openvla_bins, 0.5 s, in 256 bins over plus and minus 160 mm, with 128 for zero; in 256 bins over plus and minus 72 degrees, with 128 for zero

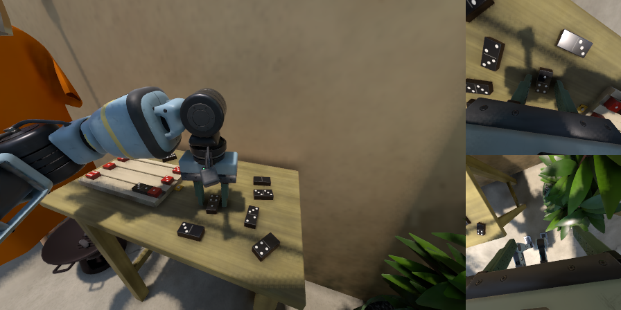R 290 74 117, 0 87 50, 92 19 -33, 110. L -47 106 369, 0 87 50, -100 -4 7, 44. Base. Camera 297, 0 -87 -50

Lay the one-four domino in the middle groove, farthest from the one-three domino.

128 128 128 128 128 128 255 128 129 129 128 128 128 4 128 128 128
